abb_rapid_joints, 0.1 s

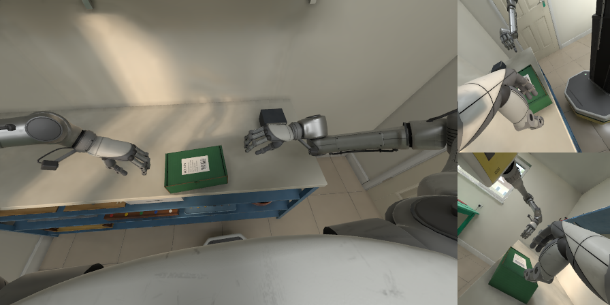R joints 49 74 -91 111 8 44 40, 449 -150 982, -3 71 -71, -3 71 71, 49, tips 13 18 134, 25 83 136, 6 84 135, -12 84 131. L joints 70 90 -88 133 116 -40 -47, 419 278 983, -11 0 -99, -5 100 0, 49, tips 13 -18 135, 25 -83 136, 7 -83 136, -11 -84 131. Torso joints 792. Base. Head -8 56. Camera 125 -10 1478, 55 -8 -83, -14 -99 0
T_ROB_R: MoveAbsJ [48.5,73.8,-91.1,110.8,8.1,44.3,40.5], vmax, fine, tool0;
T_ROB_R: g_MoveTo 49.3;
T_ROB_R: Set_thumb [13.2,18.1,134.2];
T_ROB_R: Set_index [24.8,83.4,135.7];
T_ROB_R: Set_middle [6.2,83.8,135.0];
T_ROB_R: Set_ring [-11.8,84.2,131.2];
T_ROB_L: MoveAbsJ [69.9,89.8,-87.7,132.9,116.5,-40.5,-47.3], vmax, fine, tool0;
T_ROB_L: g_MoveTo 49.1;
T_ROB_L: Set_thumb [13.2,-18.0,134.5];
T_ROB_L: Set_index [24.6,-83.3,135.8];
T_ROB_L: Set_middle [6.5,-83.3,135.6];
T_ROB_L: Set_ring [-11.1,-83.8,131.1];
Set_torso [791.6];
Set_base [0.0,0.0,0.0];
Set_head [-8.0,56.1];

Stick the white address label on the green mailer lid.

Stop;
